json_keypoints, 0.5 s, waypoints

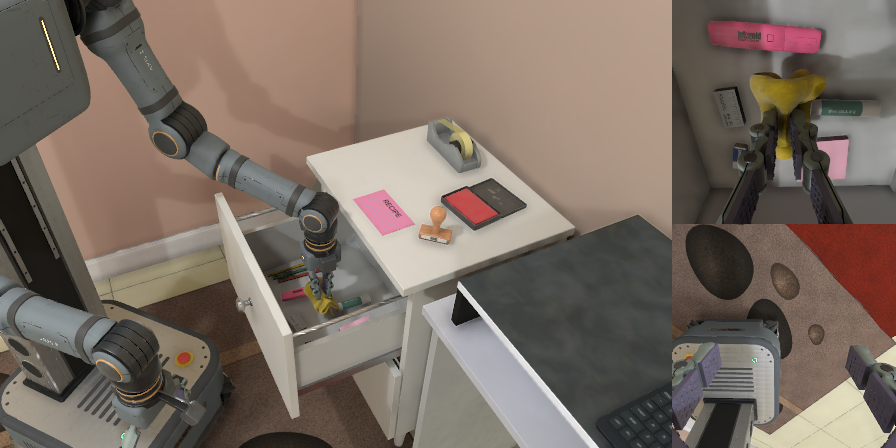R 423 -217 184, 0 0 -100, 0 -100 0, 106. L 479 255 77, 0 0 -100, 66 75 0, 10. Camera 870 -521 1048, -31 68 -67, 91 41 0
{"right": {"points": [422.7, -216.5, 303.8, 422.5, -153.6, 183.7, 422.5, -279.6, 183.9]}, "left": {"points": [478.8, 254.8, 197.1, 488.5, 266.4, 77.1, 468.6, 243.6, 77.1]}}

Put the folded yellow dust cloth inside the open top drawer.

{"right": {"points": [422.7, -216.4, 303.8, 422.5, -153.5, 183.7, 422.5, -279.5, 183.8]}, "left": {"points": [470.7, 248.4, 169.9, 480.0, 258.7, 50.0, 462.6, 238.8, 49.8]}}
